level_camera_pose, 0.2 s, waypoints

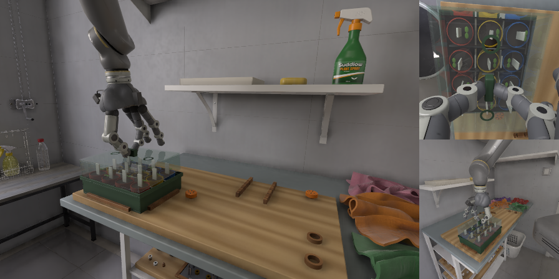R -219 142 572, 8 99 8, 46 -11 88, 7, tips 0 -16 175, 30 100 174, 0 15 177, -30 94 176. Base. Camera 294, 1 19 98, 100 -3 0
R445536393508599508546489588007t500500500i500500500m500500500r500500500 B500500500

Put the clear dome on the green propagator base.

R446537393504600507546492588000t500520490m500469484r500500501 B499500500
